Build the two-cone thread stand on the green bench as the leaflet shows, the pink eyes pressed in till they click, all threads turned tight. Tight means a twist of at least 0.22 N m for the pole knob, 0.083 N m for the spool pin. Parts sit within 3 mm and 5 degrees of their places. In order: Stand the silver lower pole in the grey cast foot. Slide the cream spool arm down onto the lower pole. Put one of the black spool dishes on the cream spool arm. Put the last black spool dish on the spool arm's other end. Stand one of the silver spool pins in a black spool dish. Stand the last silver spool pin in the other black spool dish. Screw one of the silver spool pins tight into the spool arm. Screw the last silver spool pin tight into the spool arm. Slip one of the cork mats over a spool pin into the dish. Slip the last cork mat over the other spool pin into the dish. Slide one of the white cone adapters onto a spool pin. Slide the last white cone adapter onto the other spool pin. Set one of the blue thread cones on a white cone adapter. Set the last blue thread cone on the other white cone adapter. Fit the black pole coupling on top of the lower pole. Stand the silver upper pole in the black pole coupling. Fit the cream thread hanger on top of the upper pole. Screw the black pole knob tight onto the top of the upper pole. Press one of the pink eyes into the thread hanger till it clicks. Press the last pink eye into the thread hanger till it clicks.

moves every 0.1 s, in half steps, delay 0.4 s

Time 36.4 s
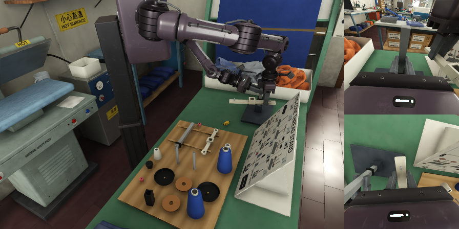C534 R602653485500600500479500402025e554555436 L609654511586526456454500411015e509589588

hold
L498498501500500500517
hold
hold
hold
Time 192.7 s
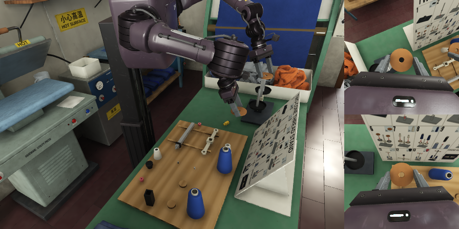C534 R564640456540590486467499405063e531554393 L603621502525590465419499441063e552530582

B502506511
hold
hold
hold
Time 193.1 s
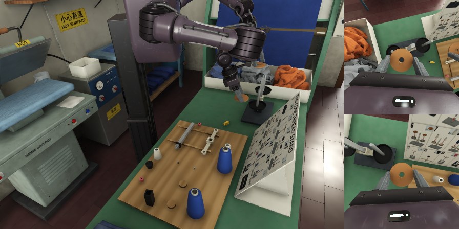C534 R572639481542590491481499402063e550554416 L605621531529590469428499431063e543530606

hold
hold
R499498503 L496528501
L492554496
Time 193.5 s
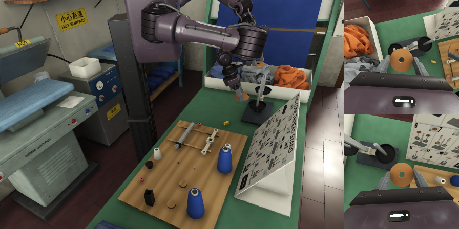C534 R572639481542590492481500402063e552554419 L605620532530591469428500430063e541530609

L493554494
L496540495500498500500
L495526498
L496514499
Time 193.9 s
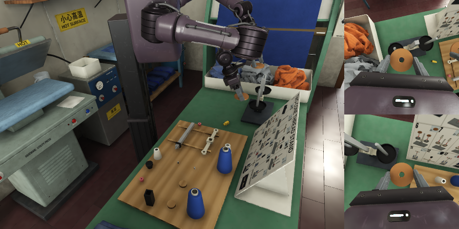C534 R572639483542590492481499402063e553554419 L605625533529591469428499430063e542531609

R496498499 L496504499
L496502499
hold
hold
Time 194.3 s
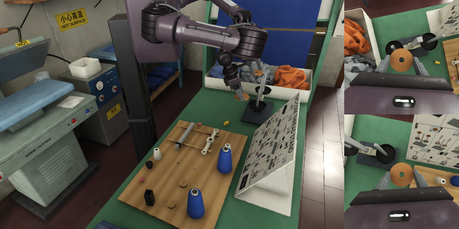C534 R573639482542590492481500402063e553554419 L604633532529591469429499430063e544535607

hold
hold
hold
L497496497
hold
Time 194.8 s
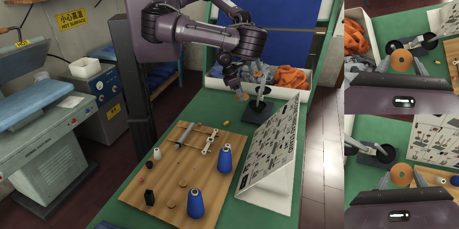C534 R572639482542590492481500402063e553554419 L604634533529591469429499430063e544536607

L499498496
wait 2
L518496496499500498500
L538496493
L546496492499500498500
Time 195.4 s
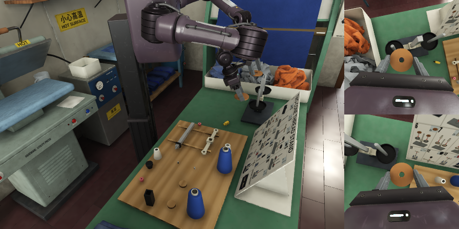C534 R572639482542590492481500402063e553554419 L604634532529591469429499430063e544535607

L544496492
L533504492
L518514496
L506518498
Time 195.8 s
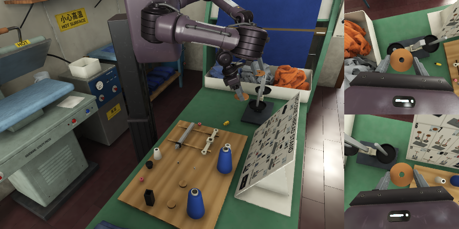C534 R572639482542590492481500402063e553554419 L608634532530590469429499430063e546536605

L500520500e512506485
L497534499
L497550499
L496558499
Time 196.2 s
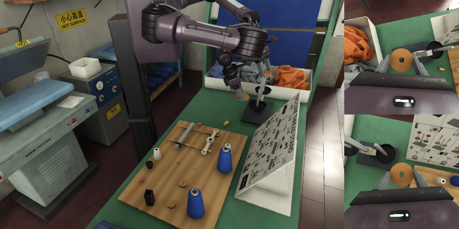C534 R573639482542590492481500402063e553554419 L616635531530590469429500430063e549537601

L497558499
L497558499
L497552499
L497536499
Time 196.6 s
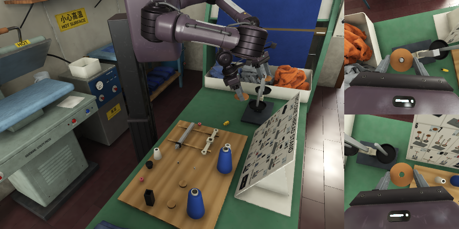C534 R572639482542590492481500402063e553553419 L617641531530590469429500430063e551540599

L497520499499500498500
hold
L496500499
L497498499
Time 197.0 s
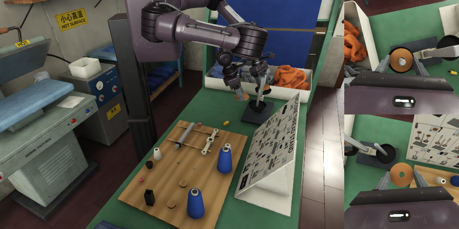C534 R572639482542590492481500402063e553553419 L617656531530590469429500430063e553547595

hold
L497498497500500500515
hold
L497498499
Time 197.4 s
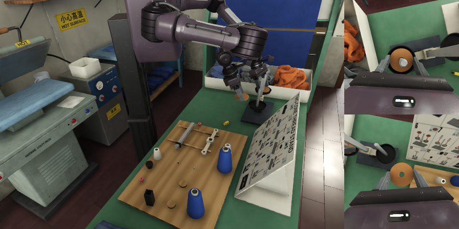C534 R572639482542590492481500402063e553553419 L617659531531590469429500430063e553549595

hold
R503498501 L497496499
R526488514e510478516 L497486499
R553478528e517450530 L494474500503500501500e503484503
R555476529e516446532 L473458508507500506500e501466508
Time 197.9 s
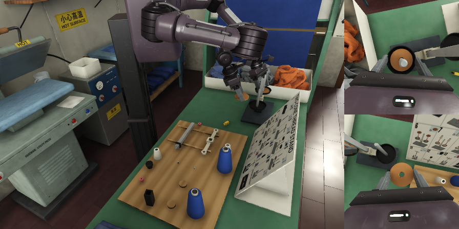C534 R572639482542590492481500402063e553553419 L617659531531590469429500430078e553549595

R542482521e512456526 L448448515513500512500
R524488513e509468518 L419452523520500518500
R513490506502498499500e503476509 L399462526523500523500
R504494501 L391468529527500526500
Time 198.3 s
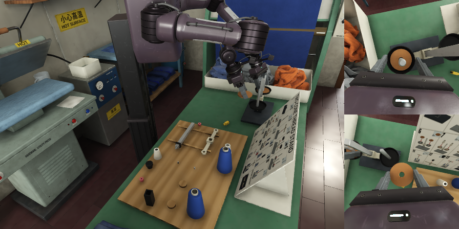C534 R577638484542590492481500402063e555548423 L616657531531590469429500430078e553547596

L396468530527500526500
L412472526523500521500
R499500498 L431480521517500517500
L454486515511500513500
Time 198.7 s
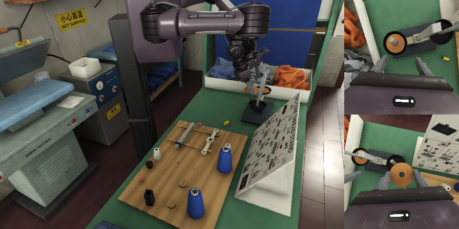C534 R586635489542591492482500402063e556540428 L601647536519596481429500430078e550538600

L472492506507500508500
L487496500
hold
hold
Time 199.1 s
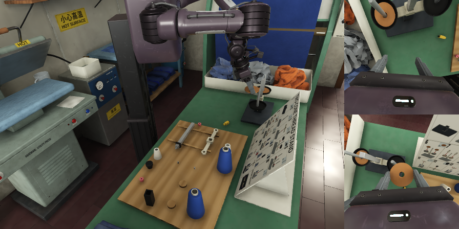C534 R586635489542591492482500402063e556540428 L582641541504600497429500430078e550533600

R497498499
hold
hold
R497498497
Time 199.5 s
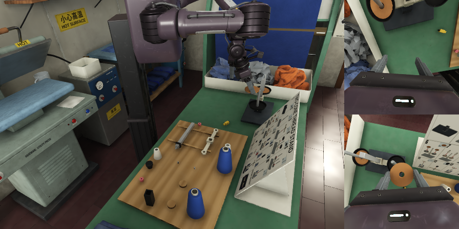C534 R586635489542591492482500402063e556540428 L579640542500600500429500430078e550532600

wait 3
R527496509499500498500
R552496519499500496500
R550504520
R535514515501500496500
R517520506
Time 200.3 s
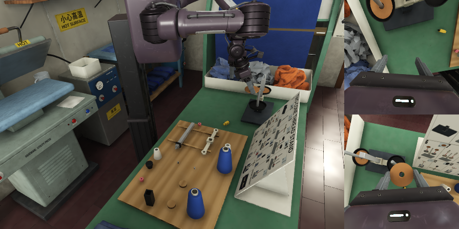C534 R587634489542590492482500402063e556540428 L579640542500600500429500430078e550532600

R503522501 L495498498
R497534497
R497548497
R497554497
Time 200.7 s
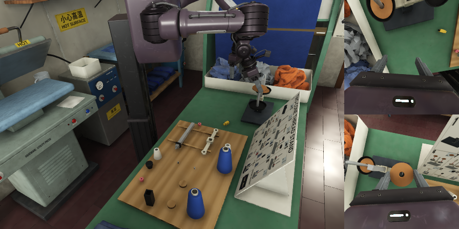C534 R597636493544589492482500402063e557541433 L579640543500600500429500430078e550532600

R499554498
R497554499
R495552498
R497536499
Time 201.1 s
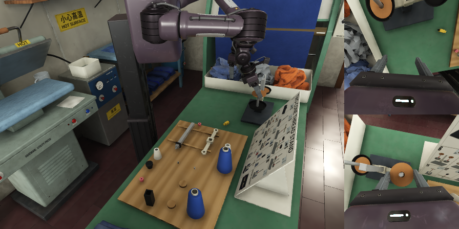C534 R597645493544589492482500402063e557546434 L578640542500600500429500430078e550532600

R497520499
hold
hold
hold
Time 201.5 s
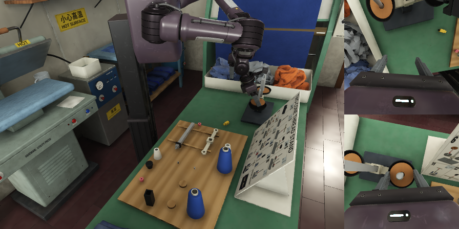C534 R597657493544589492482500402063e556553437 L579640543500600500429500430078e550532600

R499498498500500500515
hold
hold
hold
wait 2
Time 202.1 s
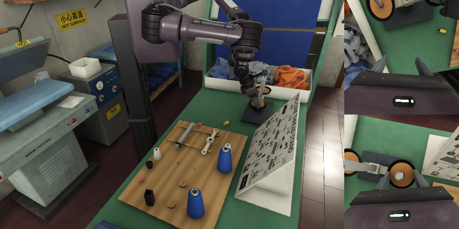C534 R597659493544589492482500402063e556555437 L579640543500600500429500430078e550532600

R497498497
R497488497
R492476496500500500474e503482501
R466472493501500502500
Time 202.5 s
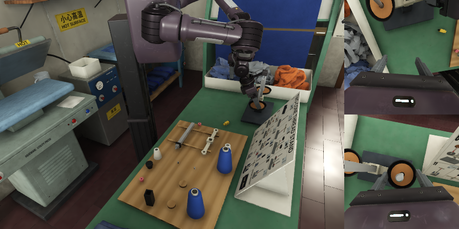C534 R597659493544589492482500402078e556555437 L579640543500600500429500430078e550532600

R435478490 L499500492500500500474
R411494484501500502500 L506514457
R397514480 L514528422
R392524478499502504500 L518536404
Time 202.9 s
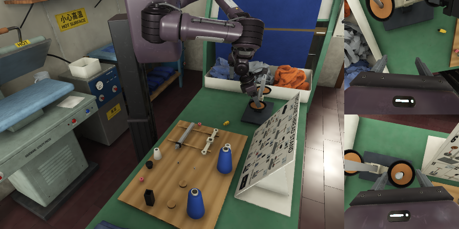C534 R596656493544589492482500402078e556553437 L579640542500600500429500430078e550532600

R391524480 L519536406e543526408
R390522479500500506500e494526500 L515530420500502500500
R389522475502500510500e492524490 L510522441
R391518465502500518500e489518470 L505512462499500498500
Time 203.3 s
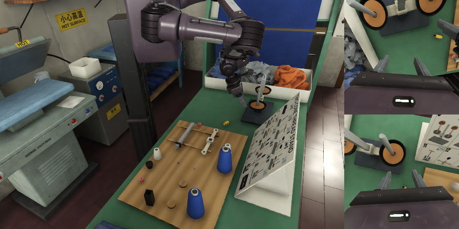C534 R579655491543590492482500402057e556553432 L580643534500600500429500430070e555535592

R392518456503500526500e487510447 L501508480
R397514446506502534500e481498424 L501502491
R406510441507502538500
R425506447507500536500
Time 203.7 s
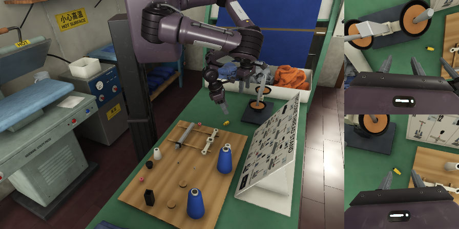C534 R552661485537593493482500402052e554559431 L585651516499600500428500430052e563540575

R444504459506500528500
R466500476504500518500
R479500489502500510500
R490500495500500506500
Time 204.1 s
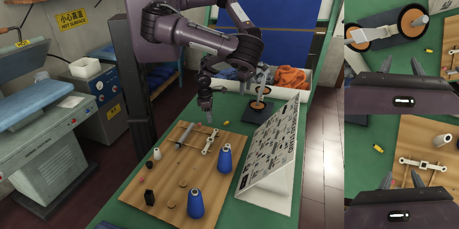C534 R533663475516599497481500402052e550560417 L585652514500600500428500430052e563541572

hold
hold
hold
hold
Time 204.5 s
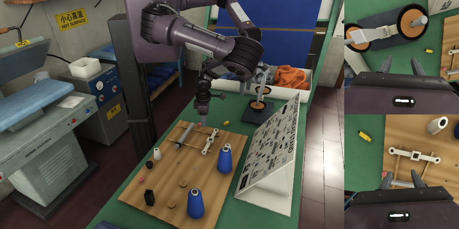C534 R525664468500600500481500402052e546559406 L585652514500600500428500430052e563541572

hold
R499500503
L497500503
hold
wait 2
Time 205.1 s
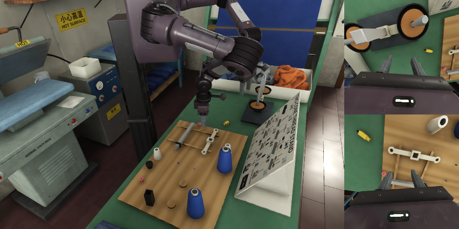C534 R525664468500600500481500402052e545559406 L585652514500600500428500430052e563541572

B498498496
L498498501 B491494485
B481488469
B471482454
B464478443
